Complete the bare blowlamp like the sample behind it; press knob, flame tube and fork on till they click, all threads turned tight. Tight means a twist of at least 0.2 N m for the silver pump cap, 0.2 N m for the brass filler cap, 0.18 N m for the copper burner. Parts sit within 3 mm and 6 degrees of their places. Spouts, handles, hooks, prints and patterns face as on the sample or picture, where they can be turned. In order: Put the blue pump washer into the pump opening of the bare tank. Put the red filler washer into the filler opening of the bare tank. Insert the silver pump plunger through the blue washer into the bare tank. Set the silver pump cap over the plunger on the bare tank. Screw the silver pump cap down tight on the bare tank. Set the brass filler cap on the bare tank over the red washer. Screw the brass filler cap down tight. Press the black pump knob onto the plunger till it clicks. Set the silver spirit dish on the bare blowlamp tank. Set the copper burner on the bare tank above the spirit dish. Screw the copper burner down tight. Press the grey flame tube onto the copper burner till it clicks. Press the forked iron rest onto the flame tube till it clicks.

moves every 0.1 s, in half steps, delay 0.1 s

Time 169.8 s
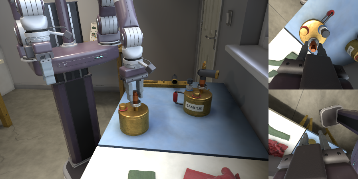C525 R424557395500600500446500584038e397452439 L495586412500600500586500552035e480476456

hold
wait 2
R509510511500484500468 L500500502500450500500
R520524520498466502500e521502488 L500500502500400500500e502504500
R526528521494450505500 L500498502500380500500
R526526517492438505500 L498498502500382500500
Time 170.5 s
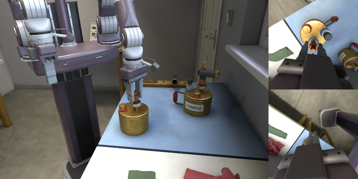C525 R426560397499600499436500577003e399453438 L495586412500600500562500579035e481477456

R522522518492430505500 L498500502502380498500
R518518514492428505500 L498498502502380498500
R517516512490428503500 L498498502500380500500
R517518512490430501500 L500498504500380500500
R517516512490432499500 L500498504500380500500
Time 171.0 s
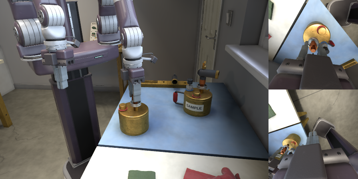C525 R432566401497600490403500523003e404454438 L495586412500600500456500590035e481477457

R519516512490430499500 L500498502500380500500
R519516512490430497500 L498498500502380500500
R519516512490430497500 L498498500502380498500
R520516514491430495500 L498500502500380498500
R524518517491432493500 L498500502500380500500
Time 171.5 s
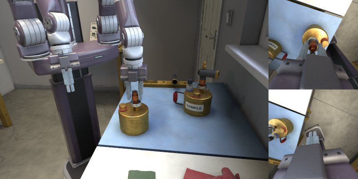C525 R438571403508598482409500459003e406456439 L495586412500600500400500500035e480477456

R533528523487442487500 L500498502500380500500
R543538529482454484500 L500498502500382500500
R550540535484466480500 L500498502500398500500
R546540537485478477500 L498496502500416500500
R548542535485482477500e521546508 L498498502500422500500
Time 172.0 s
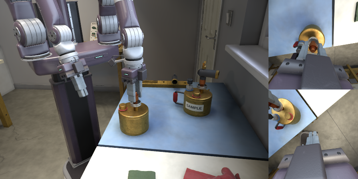C525 R448580409528593478439500421003e406464442 L496586412500600500452500412035e481477457

R557550540485480477500e559546487 L500500502500410500500
R568560547487476477500e585556483 L502500500500394498500
R568566553492474483500 L502500500502384498500
R562564553499476492500 L498500502500380500500
R551552547502480496500 L496496504500380500500
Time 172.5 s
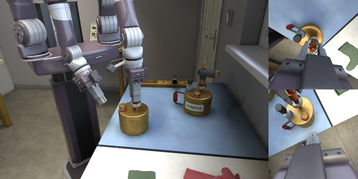C525 R463595419549584476457499410003e421478441 L496586412500600500539500408035e481477456

R540542538502484498500 L496496504500380500500
R527530527502490498500 L498498500500380498500
R516520516502494500500 L500500500500382498465
R507508509 L500498500500420500500
L498498502500468500500
